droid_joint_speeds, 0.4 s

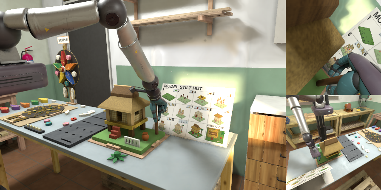R joints 52 83 33 72 -24 10 -44, 604 -244 92, -5 -6 -100, 97 23 -6, 20, tips 13 25 125, 23 61 125, 6 59 124, -10 43 57, -22 42 52. Torso joints 967. Base. Camera -244 -718 455, 82 53 -23, 54 -84 -4

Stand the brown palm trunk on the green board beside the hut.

[0.02, -0.20, 0.00, 0.15, 0.03, 0.04, 0.06, 0.64, 0.003, 0.004, 0.001, 0.000, 0.007, 0.002, 0.003, 0.006, 0.003, 0.000, -0.006, 0.014, 0.003, -0.006, 0.016, 0.000, 0.000, 0.000, 0.000]
